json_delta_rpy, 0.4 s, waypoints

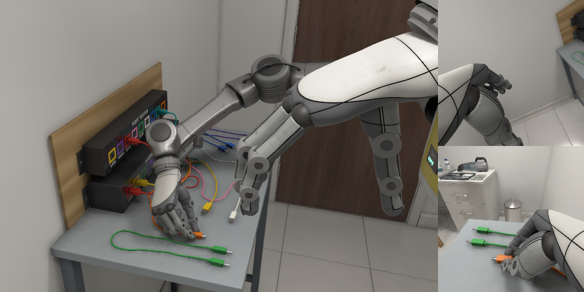R 633 19 15, -54 17 -82, 30 95 0, 0, tips 17 39 134, 19 61 135, 7 47 76, -11 44 68. L 462 403 396, 0 0 -100, -100 0 0, 104, tips 9 10 133, 25 -112 135, 6 -113 135, -11 -113 131. Base. Camera 535 696 585, 6 -89 -46, -100 -8 4

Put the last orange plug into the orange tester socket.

{"right": {"position": {"x": 6.8, "y": -2.2, "z": 15.9}, "rotation": {"roll": 0.1, "pitch": 0.0, "yaw": 0.0}, "thumb": {"thumb_x": 1.9, "thumb_y": 16.6, "thumb_z": -5.9}, "index": {"index_x": 0.8, "index_y": -16.3, "index_z": -6.2}, "middle": {"middle_x": 0.1, "middle_y": 0.1, "middle_z": -4.9}, "ring": {"ring_x": 0.0, "ring_y": 1.0, "ring_z": -5.1}}, "left": {"position": {"x": 0.1, "y": 0.1, "z": 0.0}}, "base": {"forward": -0.1, "left": 0.0, "turn_left": 0.0}}
